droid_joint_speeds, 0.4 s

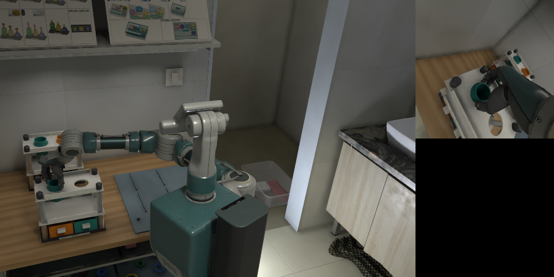R joints 90 8 -86 71 58 -73 56, 666 113 208, -1 -2 -100, 98 18 -1, 44, tips 16 15 125, 24 74 126, 6 74 125, -10 42 56, -22 42 51. Torso joints 685. Base. Camera -563 638 1092, 61 -64 -47, -70 -71 7

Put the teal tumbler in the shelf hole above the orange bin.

[0.00, 0.00, 0.00, 0.00, 0.00, 0.00, 0.00, 0.34, 0.000, -0.033, 0.001, 0.001, 0.035, 0.001, 0.000, 0.039, 0.002, 0.001, 0.000, 0.008, 0.000, -0.003, 0.005, 0.000, 0.000, 0.000, 0.000]
